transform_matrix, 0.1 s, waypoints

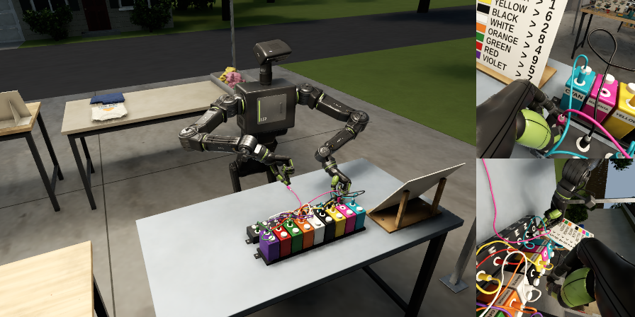R 563 -137 218, 67 19 -71, -27 96 0, 0, tips 14 38 123, 19 49 125, 6 44 68, -10 41 61, -21 40 55. L 576 112 76, 52 -45 -73, -66 -75 -1, 2, tips 15 -35 124, 16 -59 125, 7 -45 64, -10 -42 57, -22 -42 52. Base. Camera 1524 -659 935, -83 27 -49, 33 94 -4
right matrix: -0.688 -0.268 0.674 0.563 -0.188 0.963 0.191 -0.137 -0.701 0.004 -0.714 0.218; gripper: 0.000; thumb: 0.014 0.038 0.123; index: 0.019 0.049 0.125; middle: 0.006 0.044 0.068; ring: -0.010 0.041 0.061; little: -0.021 0.040 0.055
left matrix: 0.540 -0.663 0.518 0.576 -0.483 -0.749 -0.454 0.112 0.689 -0.005 -0.725 0.076; gripper: 0.002; thumb: 0.015 -0.035 0.124; index: 0.016 -0.059 0.125; middle: 0.007 -0.045 0.064; ring: -0.010 -0.042 0.057; little: -0.022 -0.042 0.052
base: 0.000 0.000 0.000

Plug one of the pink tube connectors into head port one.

right matrix: -0.689 -0.274 0.671 0.564 -0.192 0.962 0.195 -0.137 -0.699 0.006 -0.715 0.218; thumb: 0.015 0.042 0.123; index: 0.018 0.050 0.125; middle: 0.006 0.044 0.069; ring: -0.010 0.041 0.063; little: -0.021 0.040 0.056
left matrix: 0.541 -0.663 0.518 0.575 -0.483 -0.749 -0.454 0.112 0.689 -0.005 -0.725 0.076; gripper: 0.000; thumb: 0.016 -0.041 0.122; index: 0.017 -0.053 0.123; ring: -0.010 -0.043 0.056; little: -0.021 -0.041 0.051
